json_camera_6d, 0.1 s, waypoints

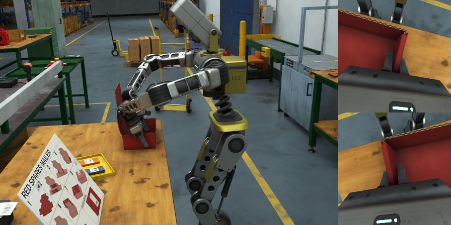R -126 87 1975, 42 86 28, 5 29 -96, 16. L -114 154 1758, 45 84 31, 7 31 -95, 12. Base. Camera 1514, -3 -95 -31
{"right": {"position": [-0.126, 0.087, 1.975], "rotation": [0.905, -0.419, -0.081, 0.048, 0.290, -0.956], "gripper": 0.016}, "left": {"position": [-0.114, 0.154, 1.758], "rotation": [0.890, -0.449, -0.078, 0.074, 0.311, -0.947], "gripper": 0.012}, "base": [0.000, 0.000, 0.000]}

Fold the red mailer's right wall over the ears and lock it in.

{"right": {"position": [-0.121, 0.087, 1.976], "rotation": [0.883, -0.459, -0.095, 0.056, 0.305, -0.951], "gripper": 0.010}, "left": {"position": [-0.114, 0.158, 1.760], "rotation": [0.883, -0.462, -0.080, 0.078, 0.313, -0.946], "gripper": 0.011}, "base": [0.000, 0.000, 0.001]}
